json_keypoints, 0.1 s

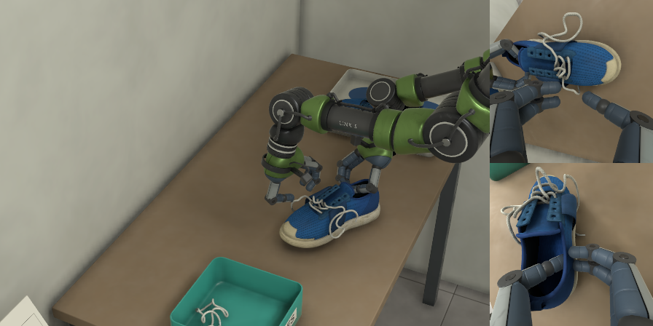R 487 16 55, 37 55 -75, 82 -57 -1, 1, tips 0 -12 128, 12 5 130, -12 8 131. L 552 138 111, -20 -37 -91, 47 78 -42, 28, tips 0 23 130, 12 -22 131, -12 -22 131. Base. Camera 23 1438 1213, 37 -72 -59, -89 -45 -1
{"right": {"points": [442.6, -50.2, 144.7, 478.3, 21.9, 55.1, 495.5, 10.1, 54.9], "thumb": [0.0, -11.5, 128.3], "index": [11.5, 5.1, 129.5], "middle": [-11.5, 7.8, 131.4]}, "left": {"points": [575.9, 181.5, 220.4, 563.4, 156.5, 101.2, 540.9, 118.9, 121.2], "thumb": [0.0, 23.3, 129.7], "index": [11.5, -21.9, 130.7], "middle": [-11.5, -22.1, 130.9]}, "base": [0.0, 0.0, 0.000]}

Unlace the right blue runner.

{"right": {"points": [437.6, -52.6, 136.9, 474.5, 19.4, 47.8, 491.1, 8.2, 47.9], "thumb": [0.0, 4.1, 117.6], "index": [11.5, -4.7, 123.6], "middle": [-11.5, -6.3, 122.2]}, "left": {"points": [568.1, 199.3, 190.5, 564.7, 174.5, 71.1, 545.7, 138.2, 87.3], "thumb": [0.0, 21.3, 129.7], "index": [11.5, -19.9, 130.7], "middle": [-11.5, -19.1, 130.9]}, "base": [0.1, -0.1, 0.000]}
